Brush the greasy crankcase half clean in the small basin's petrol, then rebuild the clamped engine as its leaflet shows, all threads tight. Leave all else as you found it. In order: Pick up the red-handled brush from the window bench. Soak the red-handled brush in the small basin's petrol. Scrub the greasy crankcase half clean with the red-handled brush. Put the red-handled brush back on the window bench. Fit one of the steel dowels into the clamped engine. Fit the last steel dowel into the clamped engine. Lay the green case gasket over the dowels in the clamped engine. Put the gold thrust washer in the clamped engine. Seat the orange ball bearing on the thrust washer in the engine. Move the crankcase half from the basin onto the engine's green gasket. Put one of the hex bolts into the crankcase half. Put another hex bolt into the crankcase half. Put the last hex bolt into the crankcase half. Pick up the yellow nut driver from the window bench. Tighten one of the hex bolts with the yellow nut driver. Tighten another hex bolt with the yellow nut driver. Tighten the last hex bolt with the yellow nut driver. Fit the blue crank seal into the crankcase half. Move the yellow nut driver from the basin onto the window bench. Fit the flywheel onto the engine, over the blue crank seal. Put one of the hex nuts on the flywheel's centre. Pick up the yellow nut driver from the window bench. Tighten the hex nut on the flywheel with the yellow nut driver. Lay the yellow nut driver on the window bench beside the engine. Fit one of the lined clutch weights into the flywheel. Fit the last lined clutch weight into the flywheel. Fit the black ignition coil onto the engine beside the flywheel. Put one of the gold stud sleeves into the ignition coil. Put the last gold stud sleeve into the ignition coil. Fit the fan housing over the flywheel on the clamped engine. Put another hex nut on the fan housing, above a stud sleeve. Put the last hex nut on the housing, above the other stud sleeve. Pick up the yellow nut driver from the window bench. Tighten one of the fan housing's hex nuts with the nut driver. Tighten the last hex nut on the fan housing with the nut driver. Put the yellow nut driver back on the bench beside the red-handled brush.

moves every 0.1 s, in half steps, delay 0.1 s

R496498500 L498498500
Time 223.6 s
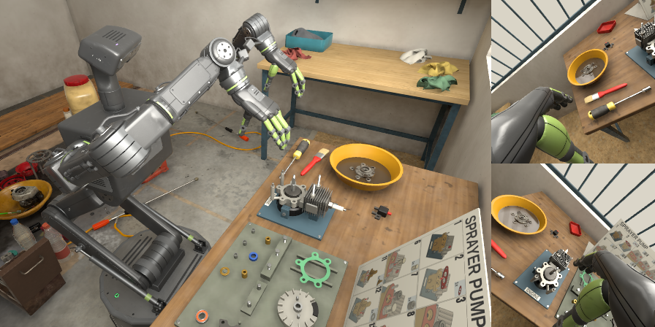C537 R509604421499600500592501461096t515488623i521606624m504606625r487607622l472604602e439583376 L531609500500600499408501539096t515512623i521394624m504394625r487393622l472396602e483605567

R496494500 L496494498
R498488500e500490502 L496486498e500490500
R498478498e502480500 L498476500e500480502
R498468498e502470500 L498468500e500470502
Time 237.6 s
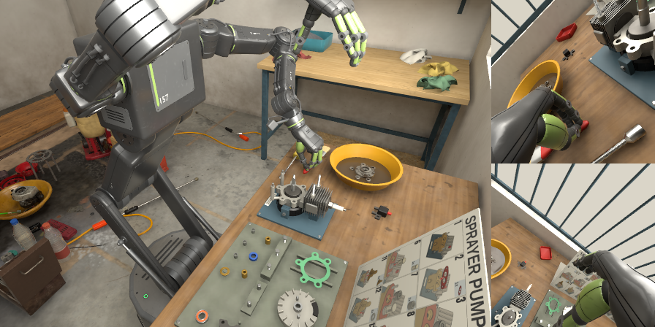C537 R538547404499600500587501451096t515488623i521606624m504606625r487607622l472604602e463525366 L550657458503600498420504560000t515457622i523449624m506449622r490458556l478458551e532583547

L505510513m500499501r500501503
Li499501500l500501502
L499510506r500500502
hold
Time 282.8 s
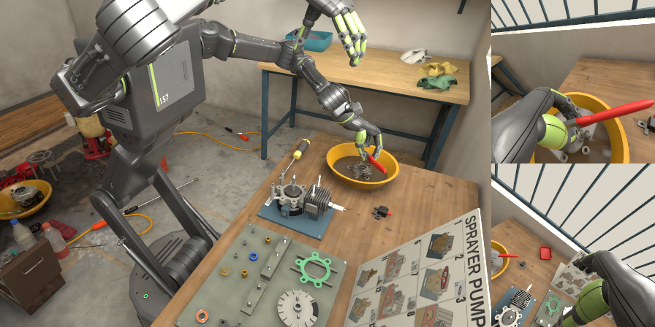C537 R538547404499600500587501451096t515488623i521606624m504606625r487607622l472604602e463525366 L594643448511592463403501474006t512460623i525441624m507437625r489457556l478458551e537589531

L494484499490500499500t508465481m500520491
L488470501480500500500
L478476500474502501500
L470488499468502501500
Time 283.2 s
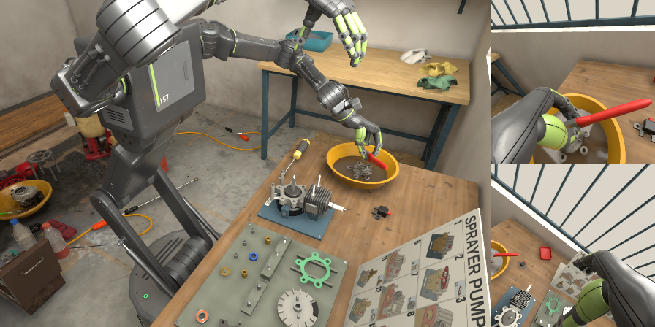C537 R538547404499600500587501451096t515488623i521606624m504606625r487607622l472604602e463525366 L593640447511589456403499474006t511460623i523441624m510437625r489457556l478458551e536589534

L466498499466500502500t509465480
L466504497466500502500
L466508497464502502500t511465480m494520490
L468512497464502502500e477512528
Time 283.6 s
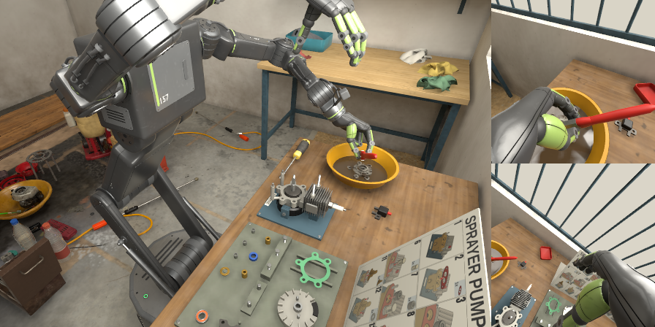C537 R538547404499600500587501451096t515488623i521606624m504606625r487607622l472604602e463525366 L587639446509575435403491476006t511460623i523441624m511437625r489457556l478458551e531591543

L472516497466500502500
L474524497468500503500i498520491m503517492
L482532498476502502500t505463479m504513493
L492534499486502501500
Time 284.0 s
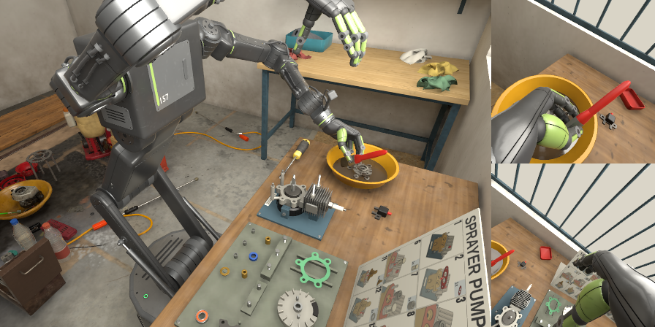C537 R538547404499600500587501451096t515488623i521606624m504606625r487607622l472604602e463525366 L581642445507556417403483480006t517461624i523438625m502441624r489457556l478458551e526595549

L496522500494500501500
hold
Lt503464479m501515492
L498496500
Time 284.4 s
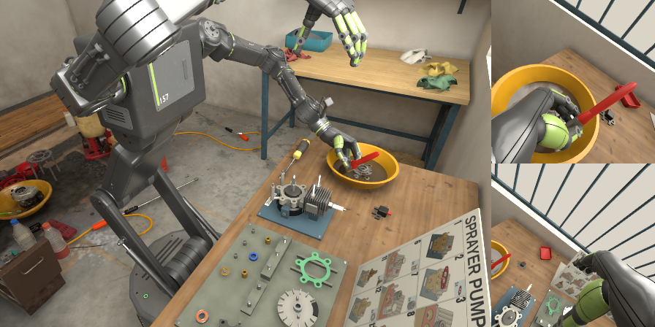C537 R538547404499600500587501451096t515488623i521606624m504606625r487607622l472604602e463525366 L580648445506550414403481482007t517461624i525439625m505440624r489457556l478458551e523599549

hold
hold
L500472500508500499500
L504450500519502496500
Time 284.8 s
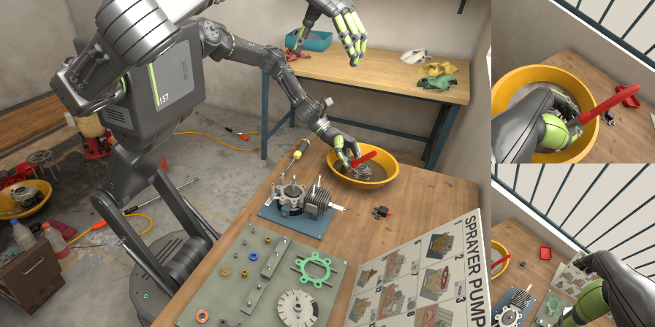C537 R538547404499600500587501451096t515488623i521606624m504606625r487607622l472604602e463525366 L580647445506550414403481482007t517461624i525439624m508439624r489457556l478458551e523599549

L520464502539504494500
L534490503557504492500
L540504502565506493500e546472440
L540514502567506493500e543480430
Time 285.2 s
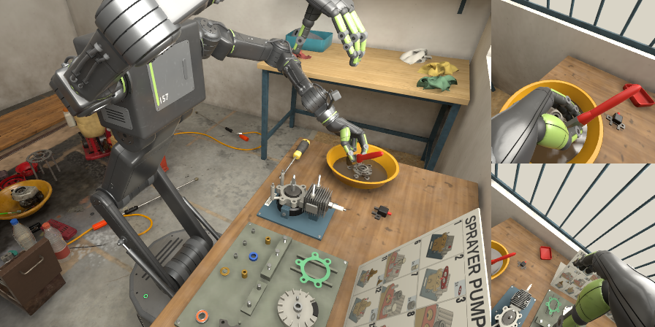C537 R538547404499600500587501451096t515488623i521606624m504606625r487607622l472604602e463525366 L585642446507572431402491480007t517461624i525439624m508439624r489457556l478458551e530592545

L538520502561506490500e536492427
L530524501551504491500e527498434
L516518502531502495500
L502510500
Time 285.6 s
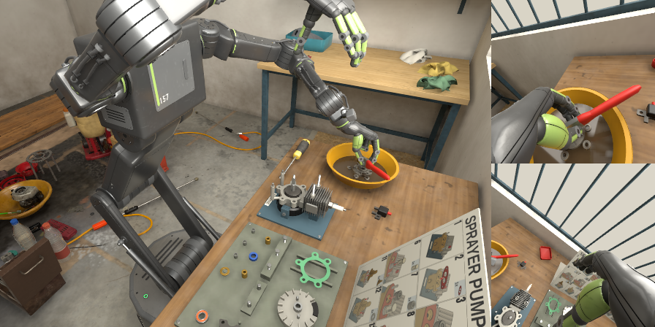C537 R538547404499600500587501451096t515488623i521606624m504606625r487607622l472604602e463525366 L593648448510595469402505483007t517461624i525439624m508439624r489457556l478458551e538589530

hold
L496500500
hold
hold
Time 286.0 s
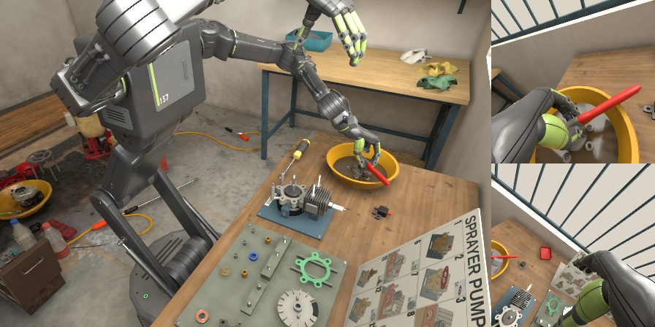C537 R538547404499600500587501451096t515488623i521606624m504606625r487607622l472604602e463525366 L594650449510596473402506483007t517461624i525439624m508439624r489457556l478458551e538589529

Lt502464480
hold
hold
L498500500
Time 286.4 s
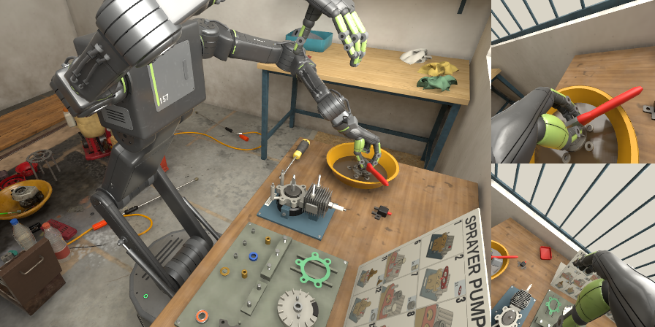C537 R538547404499600500587501451096t515488623i521606624m504606625r487607622l472604602e463525366 L594650448510596473402506483007t516461624i525440624m508438624r489457556l478458551e538589529

L498502500
hold
hold
L497496494t505465480m497518491
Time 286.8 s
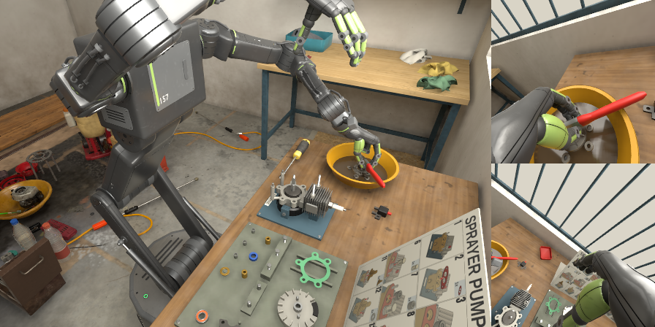C537 R538547404499600500587501451096t515488623i521606624m504606625r487607622l472604602e463525366 L594650448510596473402506483007t515460624i525440624m508438624r489457556l478458551e538590528

hold
L497498508
L496502522
L498498500
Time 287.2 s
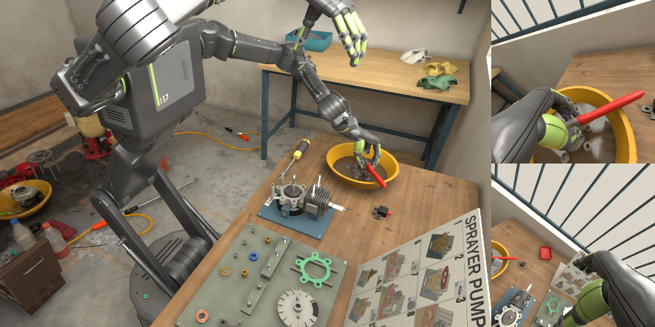C537 R538547404499600500587501451096t515488623i521606624m504606625r487607622l472604602e463525366 L594650448510596473402506483007t514460624i525440624m505438624r489457556l478458551e538590529

L499492472
L497496492
L496502524
L497498506
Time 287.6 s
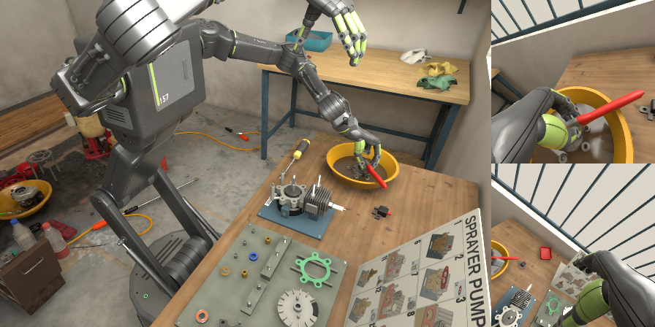C537 R538547404499600500587501451096t515488623i521606624m504606625r487607622l472604602e463525366 L594650448510596473402506483007t514460624i525440624m505438624r489457556l478458551e538590528

L498492476
L499496492
L498502524t507464480
L497498506
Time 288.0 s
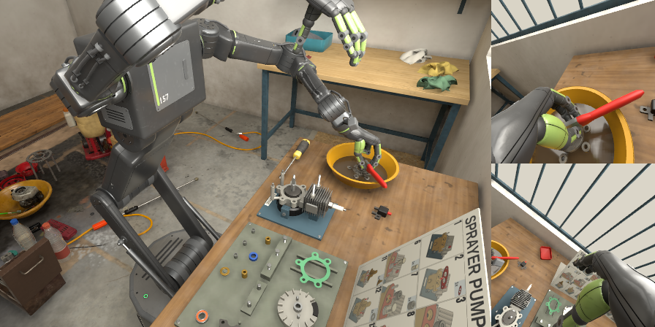C537 R538547404499600500587501451096t515488623i521606624m504606625r487607622l472604602e463525366 L594650448510596473402506483007t514460624i525440624m505438624r489457556l478458551e538590528

L496492476e509496475
L497496492
L498502524
L497500506
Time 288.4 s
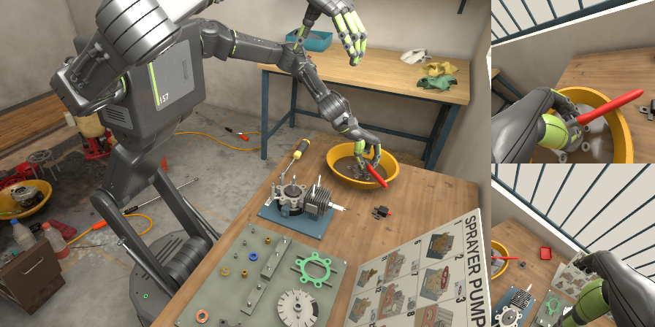C537 R538547404499600500587501451096t515488623i521606624m504606625r487607622l472604602e463525366 L594650447510596473402506484007t515460624i525440624m505438624r489457556l478458551e538590528

L496492476
L497496494
L498502524
L497498506
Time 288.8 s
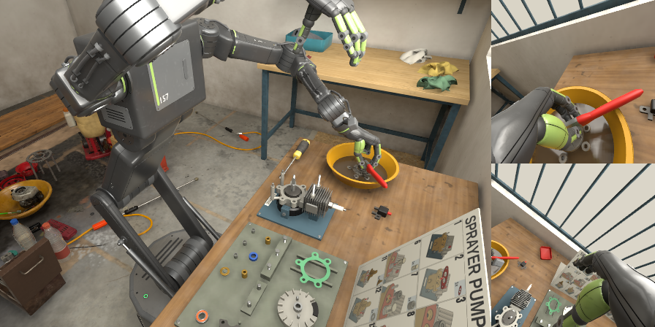C537 R538547404499600500587501451096t515488623i521606624m504606625r487607622l472604602e463525366 L594650448510596473402506483007t515460624i525440624m505438624r489457556l478458551e538590528

L498492476i496521490
L497496492
L496502522
L497498506
